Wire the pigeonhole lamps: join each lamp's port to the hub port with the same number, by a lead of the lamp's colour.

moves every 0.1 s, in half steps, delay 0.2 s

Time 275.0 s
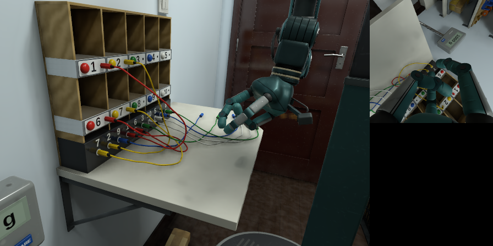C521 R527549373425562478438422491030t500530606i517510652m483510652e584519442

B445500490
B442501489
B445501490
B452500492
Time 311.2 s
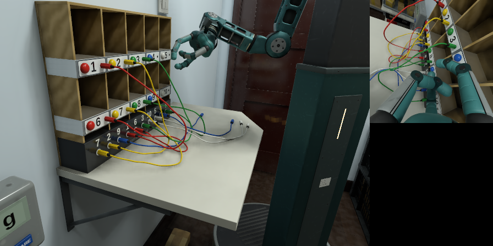C521 R498525459435556449434491574030t500530606i517510653m482510652e585508490

R535580566528546443500
R529578565530550445500
R525574567532554449500
R523570571534556455500
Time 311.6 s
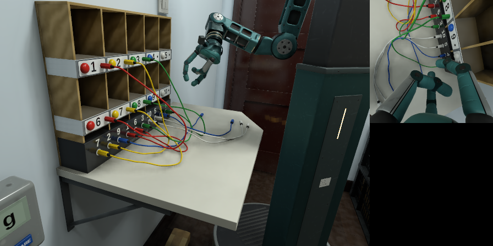C521 R509544473455587481458498591030t500530606i517510653m482510652e591509489

R521566575536556462500
R523566577540558464500
R523570575545556470500
R523572567549550476500
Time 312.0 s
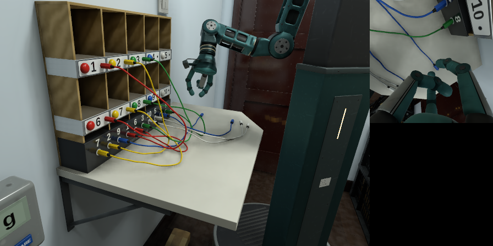C521 R515559490486597519495481598030t500530606i517510653m482510652e588509489

R518562551543534486500
R513548533534520491500
R507528514520510497500
hold
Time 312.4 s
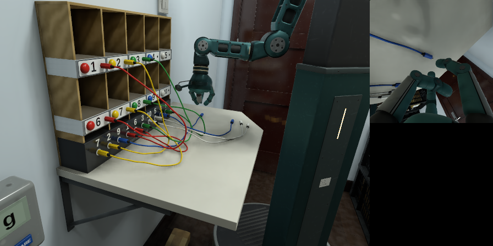C521 R520573504512586549520449584030t500530606i517510653m482510652e583508488

R502500500
hold
R500502500
R498518496496506502500
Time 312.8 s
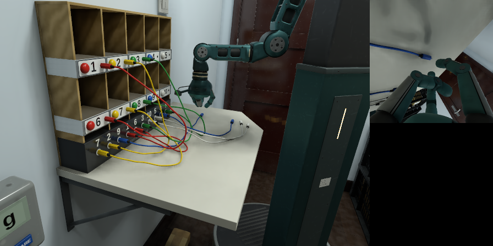C521 R521576506514583554522444580030t500530606i517510653m482510652e581508488

R496534492490512502500
R496540494492510502500
R496538498
R500528500
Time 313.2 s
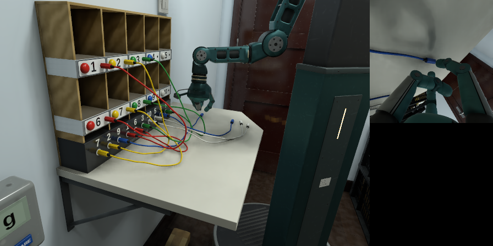C521 R520581504517585550527448581030t500530606i517510653m482510652e580507488

R500516500
hold
Rm501500500
R500504498498500500500i501500500
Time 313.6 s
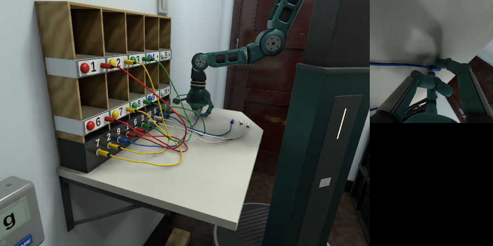C521 R520585504517585549528448581030t500530606i517510652m482510652e578507488

Rm502499500
Ri501501501
R500500498m503498500
R500498496m504498500
R500498498
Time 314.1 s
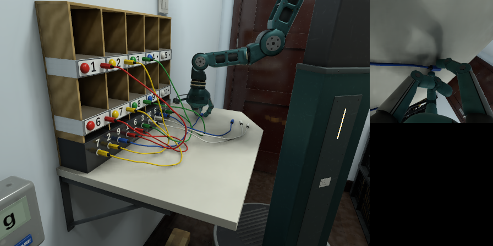C521 R520585504517586549528448581030t500530606i517510652m482510653e578507488

Rm502499499
Ri499500500m500500499
Ri499499499m498501499
Ri492495500m509495499
Ri478487487m521488486
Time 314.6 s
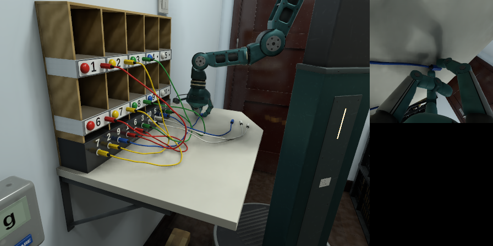C521 R520585504517586549528449581028t500530606i518510653m486508652e578507488

Ri478487487m521488486
Ri479488486m521488485
Ri479488485m521488484
hold
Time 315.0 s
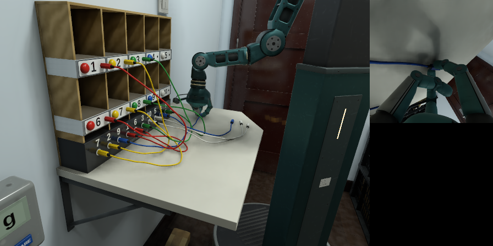C521 R520585504516586549528449581020t500530606i512507652m490506650e578507488

hold
hold
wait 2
R500498500
R500494500
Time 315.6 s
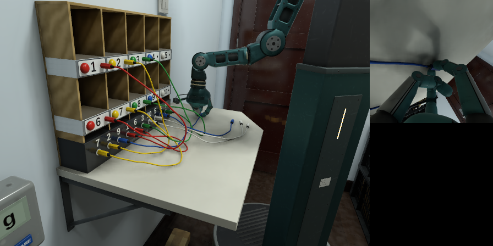C521 R520585504516586549528449581020t500530606i511507651m490506650e578507488

R500478500
R504464498500494500500
R519466487496470500500
R535474473490446500500
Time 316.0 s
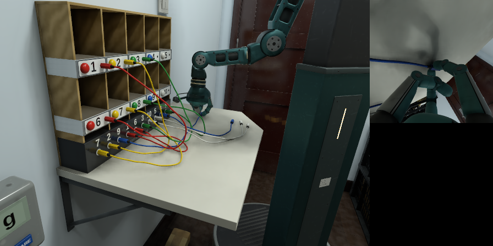C521 R520583504516586549528449581020t500530606i511507651m490506650e579507488

R546480466488432501500
R550482462488426501500
R552484460488424501500
R550484458488426503500
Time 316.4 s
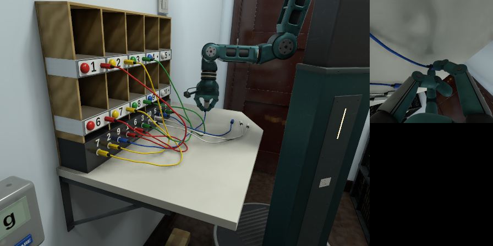C521 R526577499499589546498454589019t500530606i511507651m490505650e592509488

R548482454486426505500
R544480452486426507500
R534478449483426511500
R524474445481428515500
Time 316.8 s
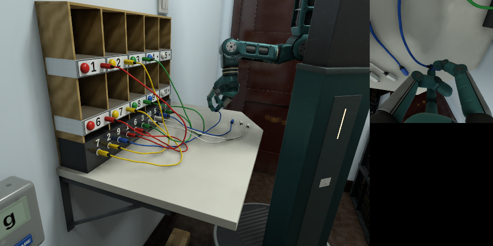C521 R536573489474592529450461578020t500530606i511507651m491505650e609510488

R505468440479432521500
R485464439475436529500
R464458442470442537500
R448454450468452545500
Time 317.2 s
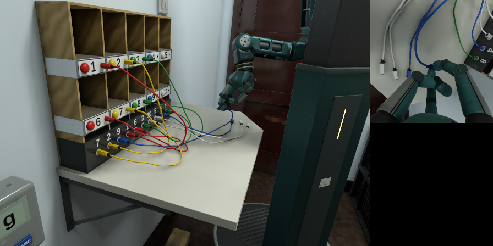C521 R541567476455589497421461547019t500530606i511507651m490505650e619508488

R427458473462472550500
R410466500454494546500
R393478521449512526500
R383494529448522504500
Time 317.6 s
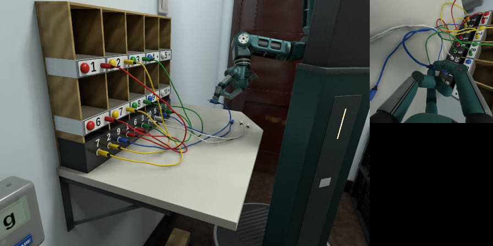C521 R529557465437566459423445531019t500530606i511506651m490506650e618508485

R379500519453520484500
R386500503457512472500
R410498496469506473500
R438498497481504477500
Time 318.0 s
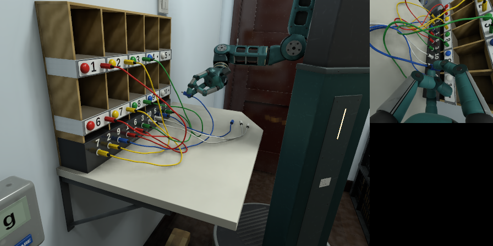C521 R504554469427543448432457559019t500530606i511506651m490506650e596510489

R470498497491502488500
hold
hold
hold
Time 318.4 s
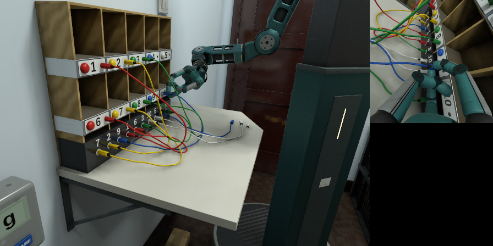C521 R489553468432545442429479567019t500530606i511506651m490506650e577506495

hold
hold
R498502500
hold
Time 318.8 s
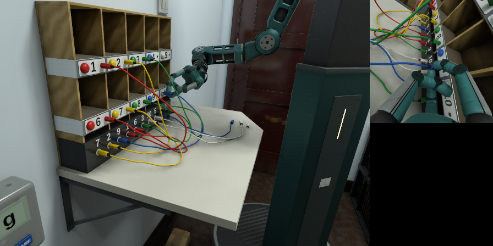C521 R490553468432545442429479567019t500530606i511506651m490506650e578506495

hold
hold
hold
R488514507492502504500
R477526513484502507500
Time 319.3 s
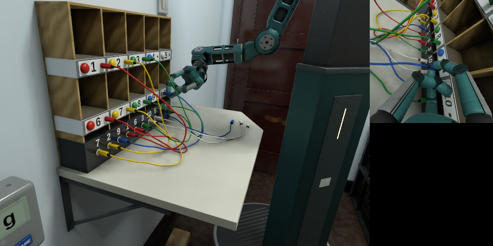C521 R489553468432545443429479567019t500530606i511506651m490506650e577506495

R477518513488502507500
R484506509
R488500507
R488498507
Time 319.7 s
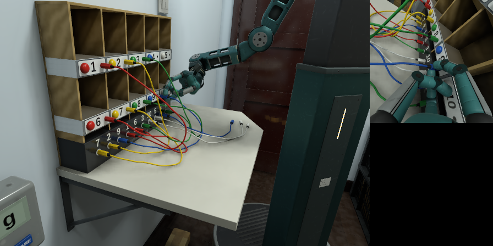C521 R486557470429538440431481570019t500530606i511506651m490506650e571504498

hold
R492498506
hold
hold
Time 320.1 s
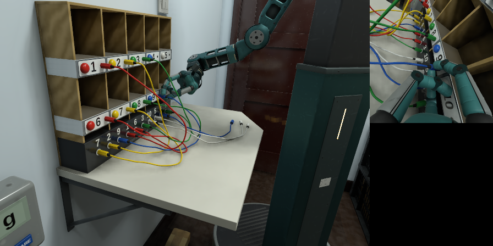C521 R484557471429537440431481570019t500530606i511506651m490505650e568503499

R490500506
R488500507
R488498507
R486498507
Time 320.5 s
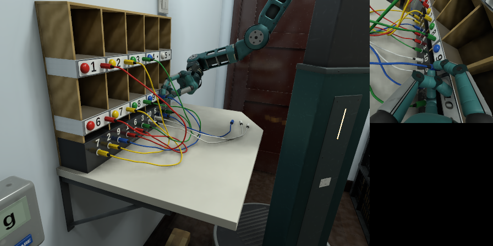C521 R484557471430537440430481569019t500530606i511506651m490505650e568503499

hold
R488500507
hold
hold
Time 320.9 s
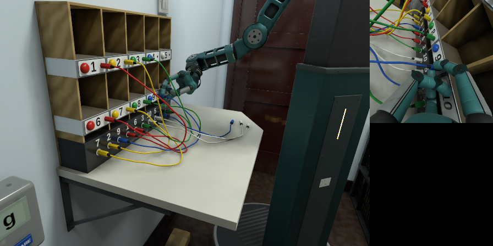C521 R483557471430537439430481569019t500530606i511506651m491505650e567502499

R488500507
R486498509
hold
R484496507
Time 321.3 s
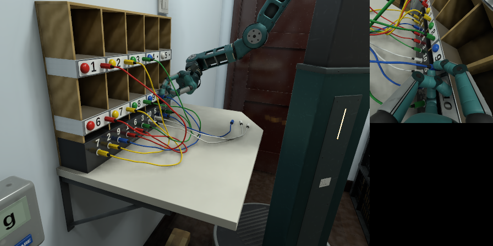C521 R483557471430537439430481569019t500530606i511507651m491505650e566502500

R484498507
R482500507
hold
R482502509
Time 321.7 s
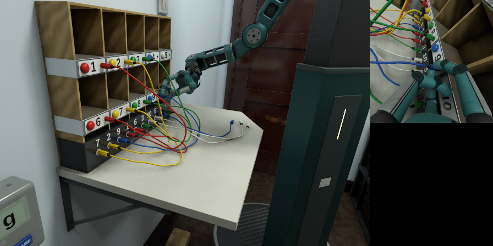C521 R483557471430538439430482569019t500530606i511507651m491505650e566501500

R479502511
hold
R481500511
R484500509
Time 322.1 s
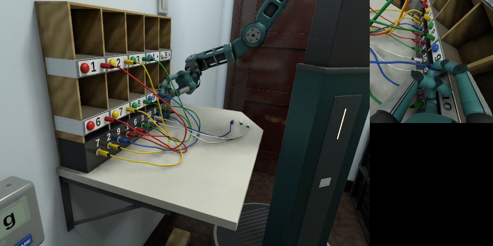C521 R483557471430537439430482569019t500530606i512507651m491505650e565501500

R492500506
R500500502
R500500500
hold
